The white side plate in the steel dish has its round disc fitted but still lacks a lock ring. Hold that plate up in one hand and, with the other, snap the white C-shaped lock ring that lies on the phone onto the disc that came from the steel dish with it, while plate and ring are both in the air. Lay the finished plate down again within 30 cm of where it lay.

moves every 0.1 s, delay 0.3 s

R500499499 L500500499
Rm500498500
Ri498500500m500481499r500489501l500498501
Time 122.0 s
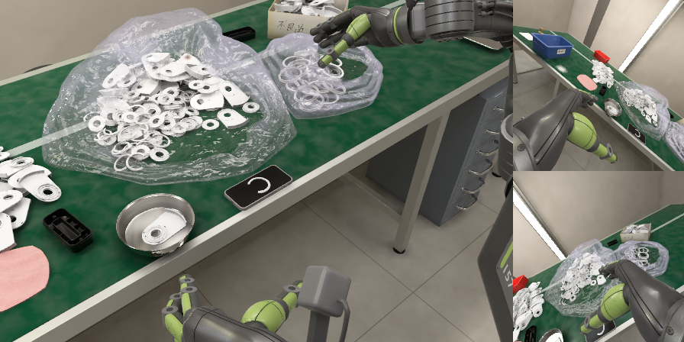C541 R530598446417555497499504600096t515488623i521606624m504606625r487607622l472604602e630598459 L500603322513547587599489491096t515512623i521394624m504394625r487393622l472396602e539624219

Ri496500500m500456485r500458494l502476507
Ri495500500m502445462r502437467l506446496
Rm502458456r503449447l507439468
Ri498500500m502482468r502476456l505460455
Rr501496479l501489465
Rm500499494l500501483
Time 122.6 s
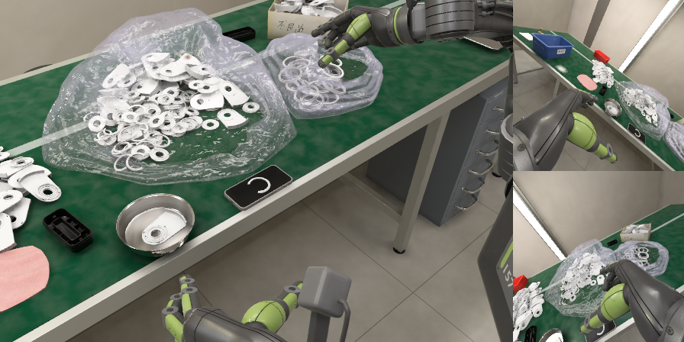C541 R530598446417555497499504600081t515488623i517606624m504562610r488563614l474578609e630598459 L500604322513547587599489491096t515512623i521394624m504394625r487393622l472396602e539624219

Rm500500496r500500498l500501494
Rr500501496l501500496 Lt507496501i500497499m500499500
Lt537474501i501491496m500491499r500496499
Rr500500498 Lt558443487i503475486m500478495r499487495l497496497
Rr500500499 Lt551418467i505470479m500461483r497472485l494491493
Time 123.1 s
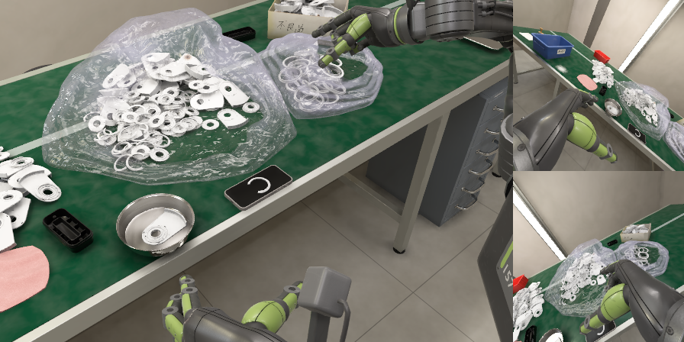C541 R530598446417555497499504600072t515488623i516605624m506544575r490540570l478539561e630598459 L500604322513547587599489491096t515512623i521394624m504394625r487393622l472396602e539624219

Lt511411453i505470475m500464479r496469480l490484486
Lt486438463i503484485r496479484l491484485
Lt479468482i501492491m501491491r498489489l493487487
Lt488490495l497495493
Rt500501500i500499500 L500499500t492495499i500498497l499497496
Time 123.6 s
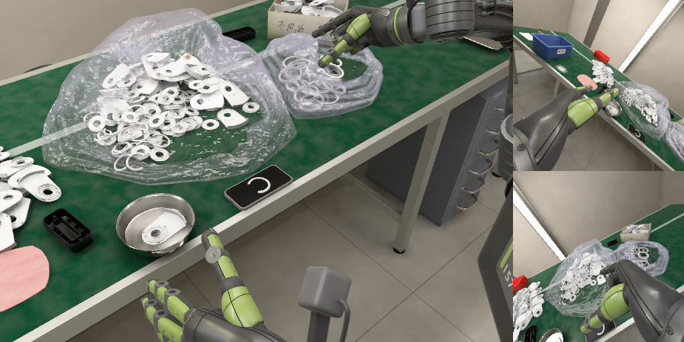C541 R530598446417555497499504600072t515488623i516605624m506544575r490540567l479539559e630598459 L500604322513547587599489491045t577417585i526362603m504352608r484362605l465386595e539624219

R497501499501499499500t500512501i500489501 L500500501501500498500t495497499
R493503497502498498500i500488501 L500501503503501495500t496498499
R489505495502497497500t500513499i499485495 L499502506504502492500t500500499
R487507494503496497500t500511494i500486488 L499503508506502490500t501500499
R484508493504495496500t500511490i500493493 L499504509507502488500t500500499
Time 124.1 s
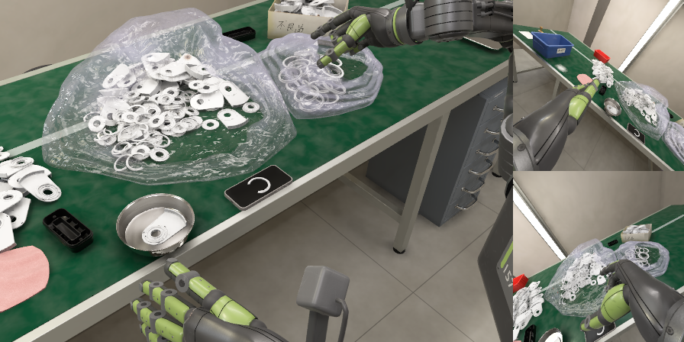C541 R529599445417556497498503600062t515494624i516598625m506544575r490540566l479539559e630598459 L500604322514546588599487491029t557397575i526360601m505347602r483356598l460377585e539624219

R482510491504495495500t500504494i500496493 L500505510508503486500t499499500
R479511490505494494500t500503493 L500505510509504485500
R476513489506493493500t500503499i500496498m500500499r500500499 L500506511509504485500
R473515487507492492500t500511498i501491498m500500497r500500497l500500498 L500505510508503485500
R471516486507491492500t500501498i500501500m500499500r500500499l500500501 L501505510508503484500
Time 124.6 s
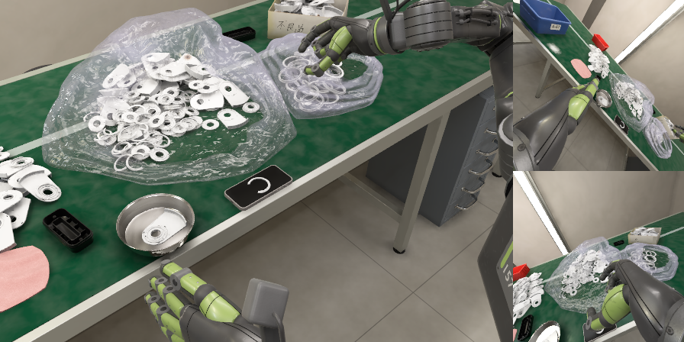C541 R522604442422563494490497599038t515510616i515582615m506544575r490540566l479539559e620600462 L500605327527530591593468483028t556396574i526360601m505347602r483356597l460377585e537628222

R470517486507490492500r500500501l500500501 L501505510509503484500t501500500
R470516485508490492500 L501505510509503485500
R470516485508491491500 L502505510509503485500
R471516485508491491500m500501500 L502505509509503484500
R471516486508491492500 L502505509509504484500t498500500
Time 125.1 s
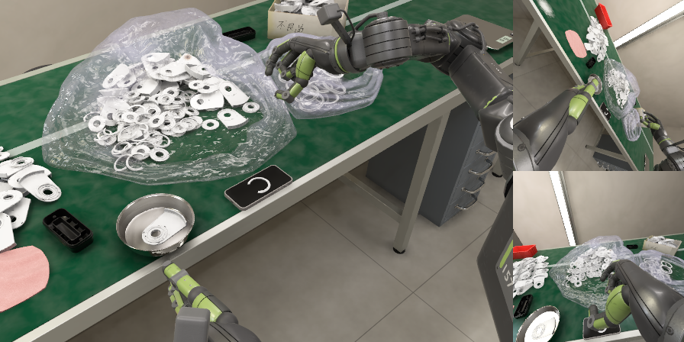C541 R507613435434574491473487595034t515513612i515581613m506543574r490540566l479539559e599609464 L501607333538506592579447470028t556396574i526360601m505347602r483356597l460377585e535635227

R471516486507490492500 L502505509508504485500
R471516485507490492500e470507489 L502504510508503485500t499500500
R471516485508491492500e470506488 L502504510509503485500
R471517485508491492500e470506486 L503505510509503485500
R470517485507490491500 L503505509509503485500t498499500
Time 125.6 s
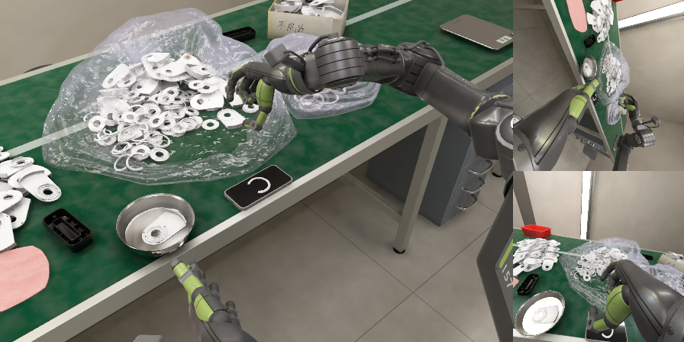C541 R493622428447584492456481588036t515512612i515582613m506544574r490540566l479539560e579618460 L501609338542482589561434457029t557397574i526360601m505347602r483356597l460377585e535643233

R470518485507490491500 L503505510508503485500t500499500
R471520485507491491500 L504504510508503485500t501500500
R472524486506492491500 L504504510509503484500
R474526487505493490500 L503504510509503484500
R477530489503494490500 L504504511509504485500t499500500
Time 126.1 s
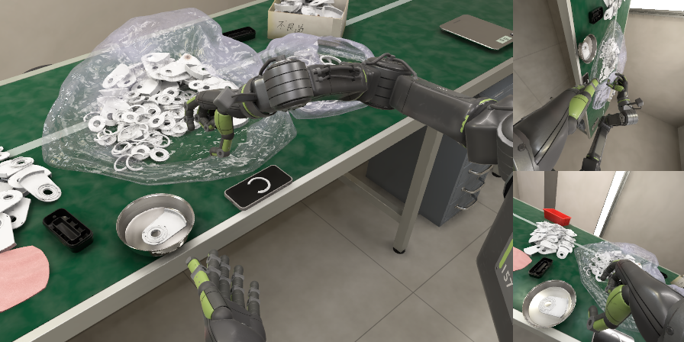C541 R475634420465594496436479574036t515512612i515582613m506544574r490540566l479539560e563621452 L502611344538454580536427442028t556396574i526360601m505347602r483356597l461377585e537652239

R480533490502495490500 L504504511508504485500
R484532492501497490500e484506484 L504505511508503485500
R487528493500497491500e486503486 L504504511509503485500
R489523495500498493500 L505504512509503484500
R491519496501498494500 L505504512508503484500
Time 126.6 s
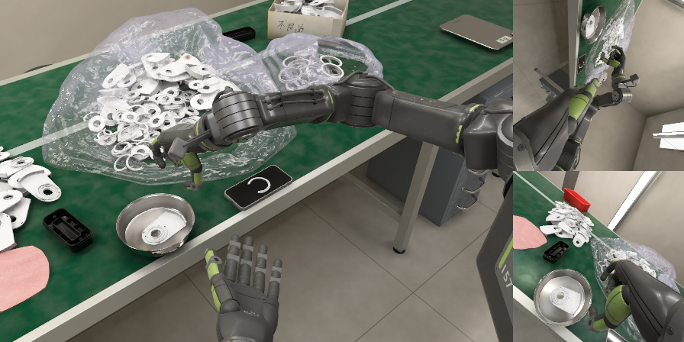C541 R463651414484599500424488564036t515512612i515582613m506544574r490540566l479539560e551625442 L503612349526432569511431428028t556396574i526360601m505347602r483356597l461377585e540661247

R494516497501499495500 L505504512508503485500
R495512497500499496500 L505504512509503485500
R496509497500499497500 L504503512508503486500
R497507498500499498500 L504502510506503489500
R498505498 L503502507505502492500
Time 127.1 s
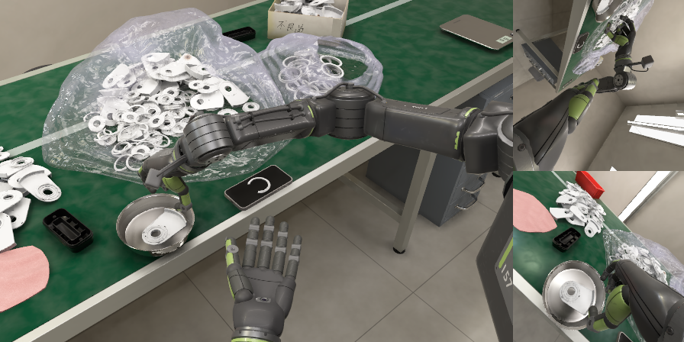C541 R458662412497600500421497562036t515512612i515582613m506544574r490540566l479539560e545627436 L504614355507417556488444418028t556396574i526359601m505347602r483356597l461377585e546669256

R500501498500500499500 L503502505504501493500
R501499499 L502500503502501496500
hold
hold
hold
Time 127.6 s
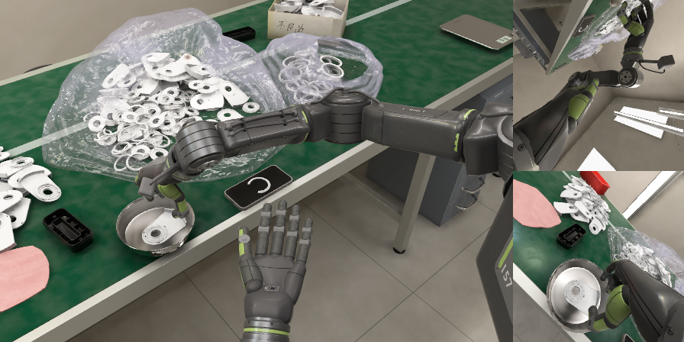C541 R457666411500600500421500561036t515512612i515582613m506544574r490540566l479539560e543628433 L504616360495412547477455414028t556396574i526359601m505347602r483356597l461377585e551675264

hold
hold
R501497499 L502498498
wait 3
R499502496
R498506493500501501500
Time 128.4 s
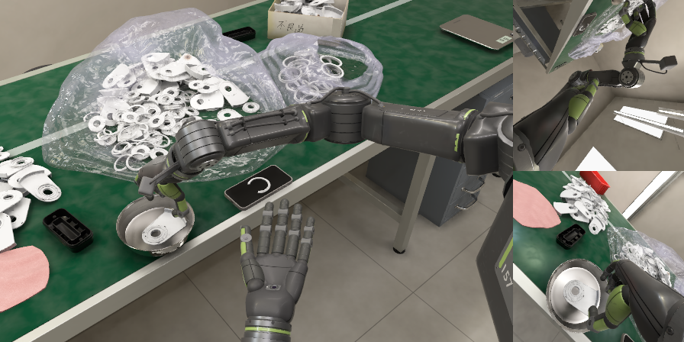C541 R457665411500600500421500561036t515512612i515582613m506544574r490540566l479539560e543628433 L505616360494412547475456414028t556396574i526359601m505347602r483356597l461377585e551675264

R497510491
R497513492
R498513495
R500511498
R501508499
R501506499
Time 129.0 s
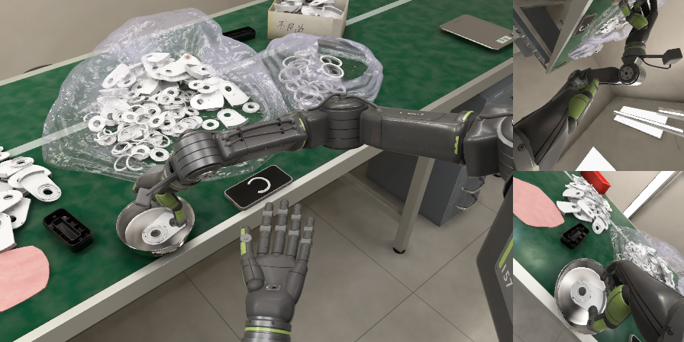C541 R456670408500600500421500561036t515512612i515582613m506544574r490540566l479539560e542630431 L504616360494412547475456414028t556396574i526359600m505347602r483356597l461377585e551675264

R501503499
hold
hold
hold
hold
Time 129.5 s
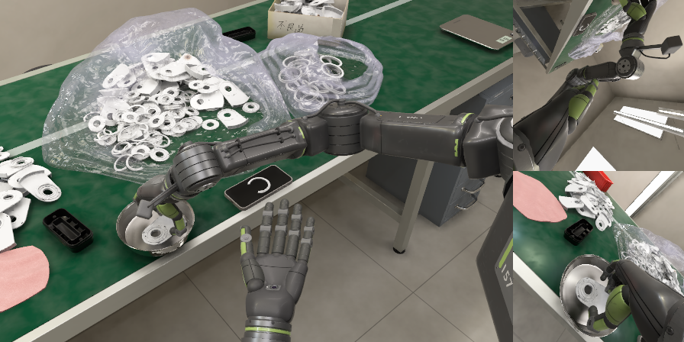C541 R455675408500600500421500562036t515512612i515582613m506544574r490540566l479539560e542632430 L505616360494412547475456414028t556396574i526359600m505347602r483356597l461377585e551675264

R500500500
R500502500
R501503499
R501503499
R501504499
R501504500
R501504499
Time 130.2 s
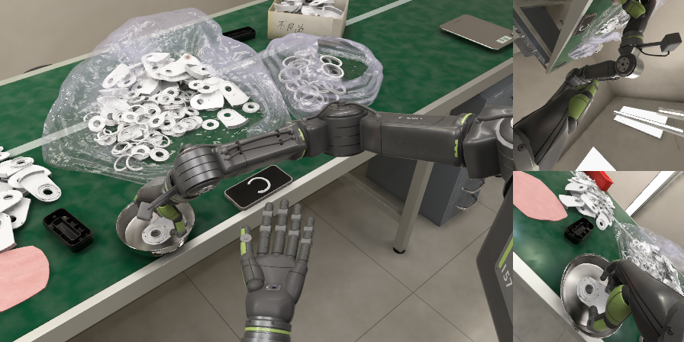C541 R455676408500600500421500562036t515512612i515582613m506544574r490540566l479539560e543633430 L504616360494412547475456414028t556396574i526359600m505347602r483356597l461377585e551675264

R501504499
R501498499
hold
Rt499499500i500500499
hold
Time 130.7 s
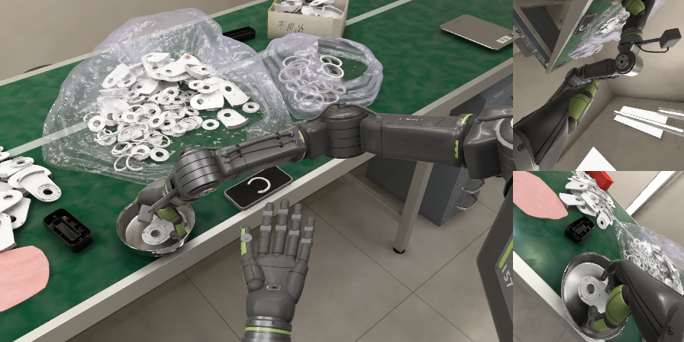C541 R455677408499600500421500562035t515513612i515582613m506544574r490540566l479539560e543634430 L505615360494412547476456414028t556396574i526359600m505347602r483356597l461377585e551675264

hold
hold
R501500499i500500501
R501502499t500499500
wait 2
Rt501505495i501495495
hold
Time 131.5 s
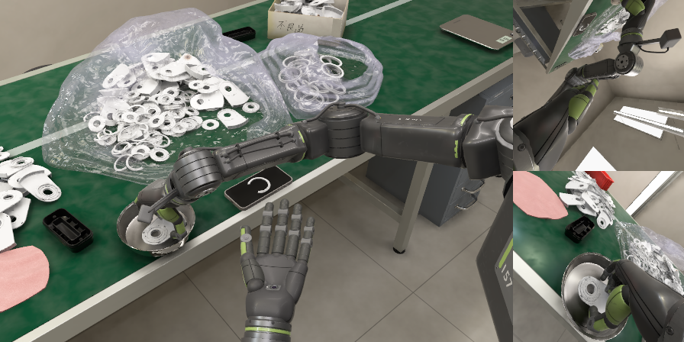C541 R455677408499600500421500562036t515512611i515582613m506544574r490540566l479539560e543634430 L505615360494412547475456414028t556396574i526359600m505347602r483356597l461377585e551675264

hold
Rt500499502i500498501
Rt499501502i500495500m500500498r500500498l500500499
Rt499504502i500492500m500500497r500500497l501500497
Ri500495499m500500497
Rt500506499i501495499m500500497r500500497
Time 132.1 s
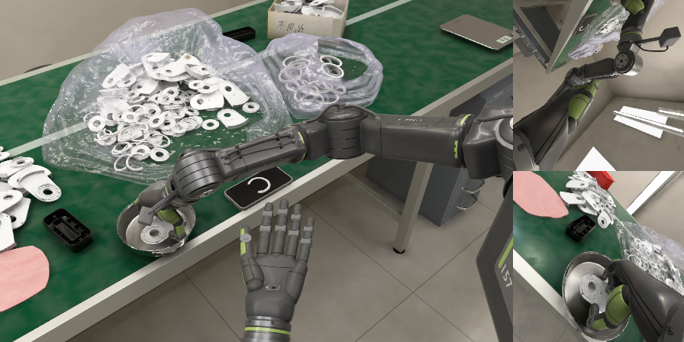C541 R455678408500600500421500562032t516515608i516580609m506544574r490540566l479539560e543634430 L504616360494412547475456414028t556396574i526359600m505347602r483356597l461377585e551675264

Rt500507499i501494499m500500497r500500497l501500497
Rm500500497
Ri501493498m500500497r500500497
R501498499m500500497r500500497l500500498
R501496499
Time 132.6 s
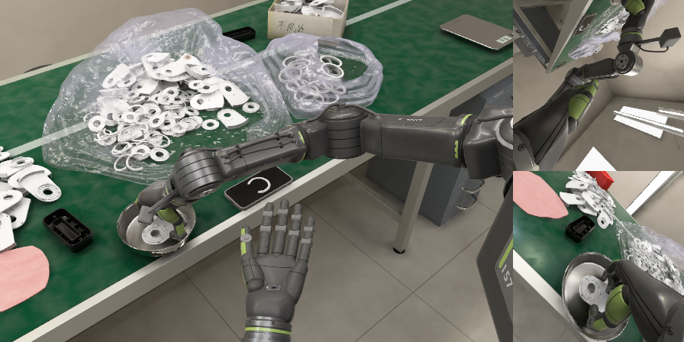C541 R455678408500600500421500562032t515514610i516579610m506544570r490540562l479539556e543634430 L505616360494412547475456414028t556396574i526359600m505347602r483356597l461377585e551675264

R501494499m501500497r500501497l500501498
R501491500
R501488500
R501486500m500501498r499501499l500501499
R501484499
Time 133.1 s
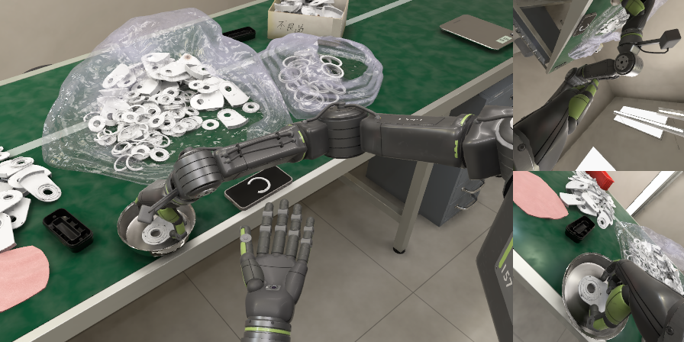C541 R455677408500600500421500562032t515514610i516579610m506544566r490540558l479539553e543634430 L504616360494412547475456414028t556396574i526359600m505347602r483356597l461377585e551675264

R500481499
R500481499r500502499l500501499
R501484499
R501489499
hold
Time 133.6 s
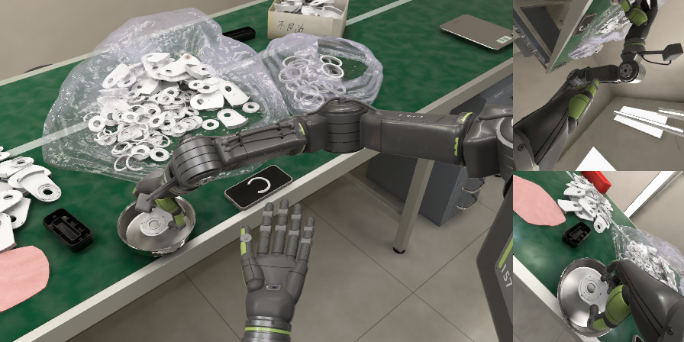C541 R455670408499600500421500562032t515514610i516579610m507545563r490541557l479541551e542631430 L505616360494412547475456414028t556396574i526359600m505347602r483356597l461377585e551675264

hold
hold
Li500499499
hold
R500502499
R500506499 Li500499498
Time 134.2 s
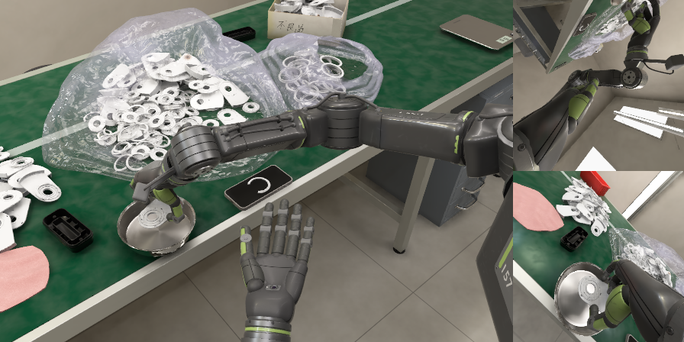C541 R455666408499600500421500562032t515514610i516579610m507545563r490543556l478542551e542629430 L505616360494412547475456414028t556396574i526358600m505347602r483356597l461377585e551675264

R500509499
R499511500
R499513500 Li500500499
R499514499
R499512499 Li500499499
R499508499 Li501496495
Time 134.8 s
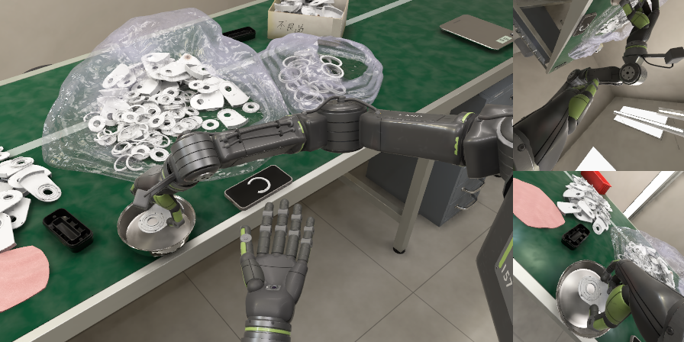C541 R455670408500600500421500562032t515514610i516579610m507545563r490543556l478542551e542631430 L505616360494412547475456414028t556396574i526359601m505347602r483356597l461377585e551675264

R500506500
R500504500
R500502500
Li500497496
hold
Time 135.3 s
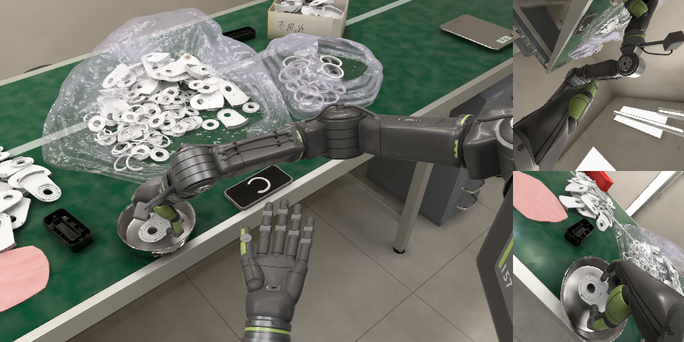C541 R454676408500600500421500562032t515514610i516579610m507545563r490543556l478542551e542634429 L504616360494412547475456414028t556396574i526360601m505347602r483356597l461377585e551675264

R501498499
Rt500507498i500494499
R501500499
R501502499
R501504499
R501503500e499498500
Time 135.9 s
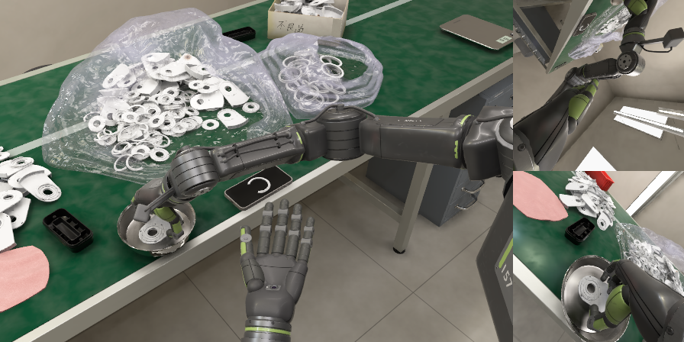C541 R454677408500600500421500562032t515515610i515579610m507545563r490543556l478542551e542634429 L505616360494412547475456414028t556396574i526359601m505347602r483356597l461377585e551675264

R501498499e499500499
hold
R501499499
hold
hold
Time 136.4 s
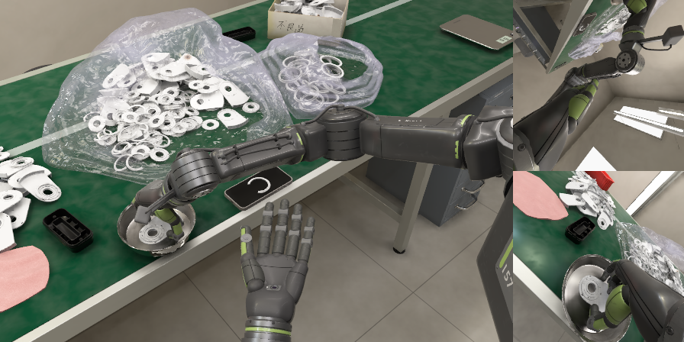C541 R454678408499600500421499562032t515515609i515579610m507545563r490543556l478542551e542634429 L505616360494412547476456414028t556396574i526359601m505347602r483356597l461377585e551675264

hold
Rt500505499i501495499
Rt500502500i500498500
R501499500t500499501i500501501
Rt500498503i500502503
hold
R500501499t499498502
hold
Rt499498501i500502501
hold
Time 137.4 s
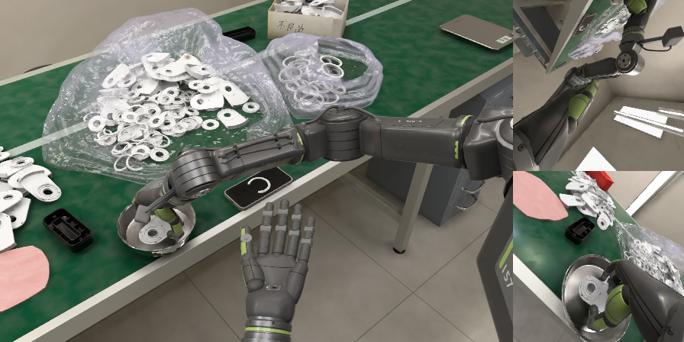C541 R454677408499600500421499562033t515514611i515580613m507545563r490543556l478542551e542634429 L505616360494412547476456414028t556396574i526359601m505347602r483356597l461377585e551675264

Rt499498502i499502502
R502503500t500498502
Rt501501497i500498495m499498512r500497510l501497508
Rt502503495l501497509
Rt502503495i501497495
Rt500499501i500501500
R501499499t499501502i500496501m500501499
Rt499503502i501493500m501500497r500500497l500500498
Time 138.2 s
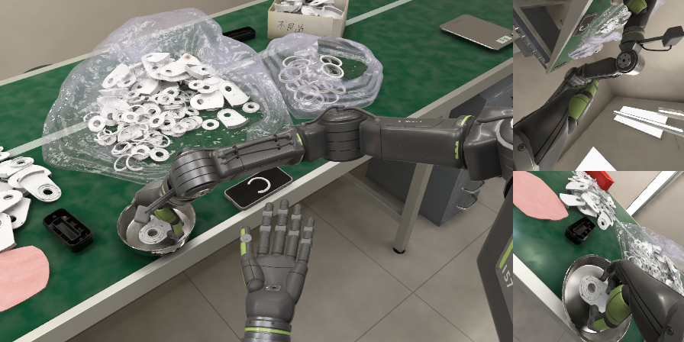C541 R454678408499600500421500562032t514514611i515579611m506543569r490541561l479540555e542635428 L505616360494412547475456414028t556396574i526359600m505347602r483356597l461377585e551675264

Ri501495500
Rt500503500i501495499m500500497r500500497l501500497
Rt500504500m500500497r500500497l501501497
Rt500505499i501494498m500500497r500500497
hold
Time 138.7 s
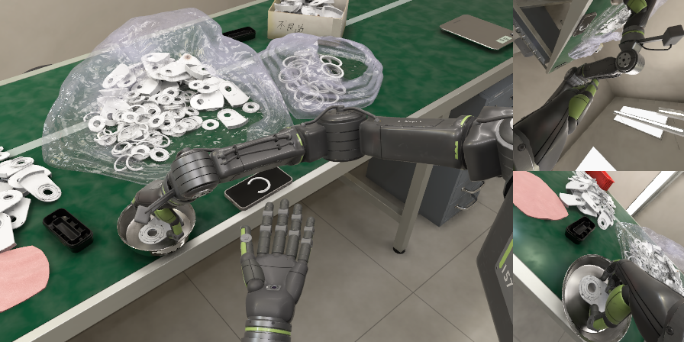C541 R454678408499600500421500562031t515515610i516579610m506543572r490540564l479539558e542635428 L505616360494412547475456414028t556396574i526359600m505347602r483356597l461377585e551675264

Rt500506499i501493498m500500497r500500497l500500498
R501498499
R501496499
R501493499m500500497r500501498l500501498
R501489499
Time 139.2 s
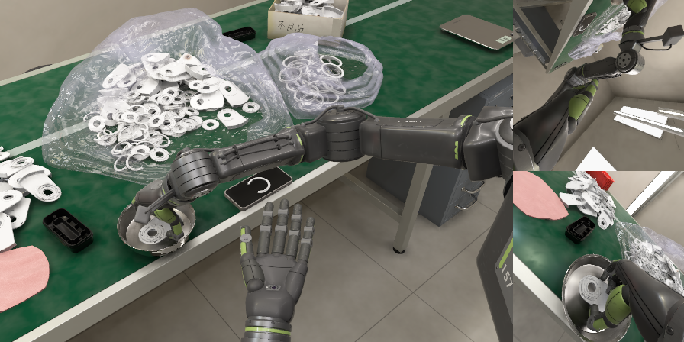C541 R454678408500600500421500562031t515515609i516579610m506543567r490540559l479540554e542635428 L505616360494412547475456414028t556396574i526359600m505347602r483356597l461377585e551675264

R500487499
R500485500m500501498r500501499l500501499
R501483499
R501481499
R501483499m500501500r499502499
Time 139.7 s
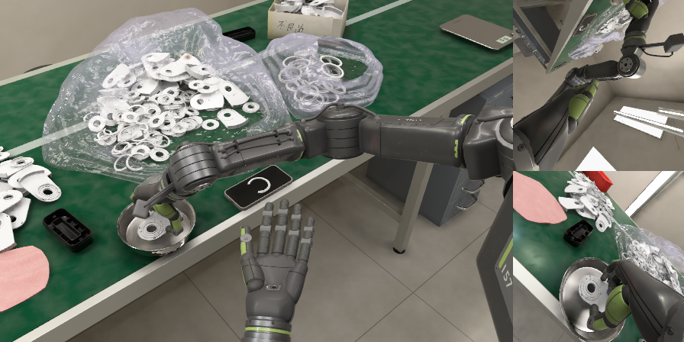C541 R454674408499600500421500562032t515515610i516579610m506543564r490541557l479541552e542633429 L505616360494412547475456414028t556396574i526359600m505347602r483356597l461377585e551675264

R501486499
R501491499
hold
hold
hold
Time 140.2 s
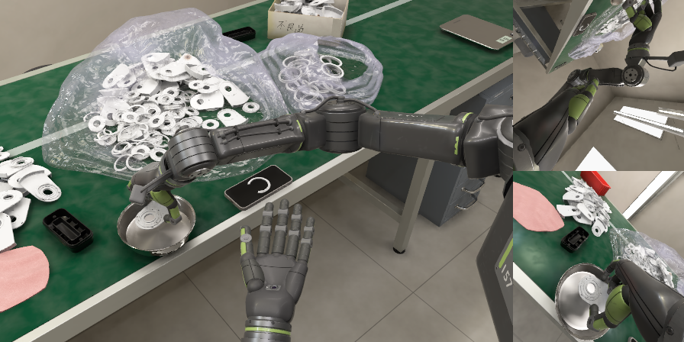C541 R454666408499600500421500562032t515515610i516579610m506545563r490543556l478541551e541630429 L505616360494412547475456414028t556396574i526359600m505347602r483356597l461377585e551675264

R503495497501498500500
R505491495501496501500
R507488493501494502500
R509486490501492503500
R511483488501489503500
R513479486502487504500
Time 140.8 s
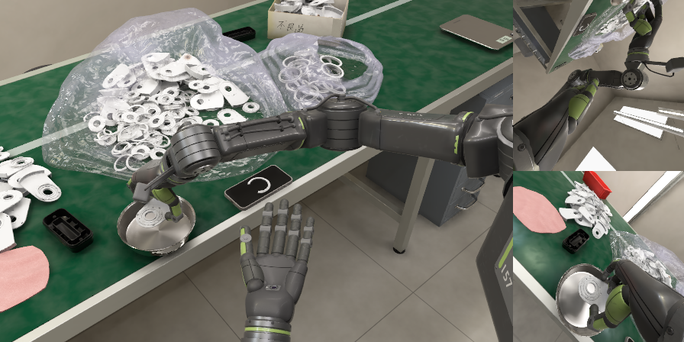C541 R455664407498600501419498558032t515515610i516579610m506545563r490543556l478541551e541630430 L504616360494412547475456414028t556396574i526359600m505347602r483356597l461377585e551675264

R515475484502485505500e509491514
R516472482503483505500
R517472482503483505500
R517473482502483505500
R517473482502482505500
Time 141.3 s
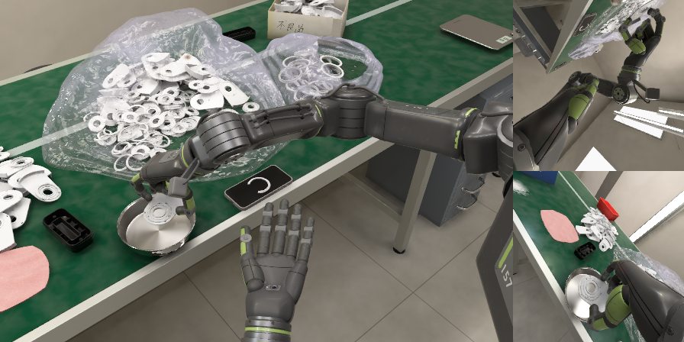C541 R461653400490599503408490538032t515515610i516579610m506545563r490543556l478541551e545628436 L505616360494412547475456414028t556396574i526359600m505347602r483356597l461377585e551675264

R517472482502482505500
R517474482503482504500
R517475481503482504500
R517476481502482503500
R517478481502482503500
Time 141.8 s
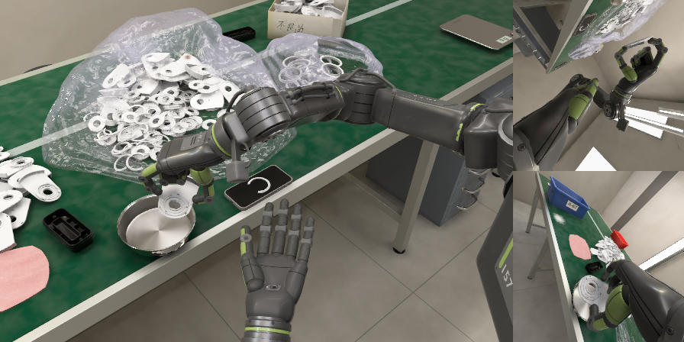C541 R470639391479598503402479506032t515515610i516579610m506545563r490543556l478541551e550624442 L505616360494412547475456414028t556396574i526359600m505347602r483356597l461377585e551675264

R517480481502482502500
R518482481502482501500
R518483481502481501500
R517485481502481500500
R517486481502482499500e499491501
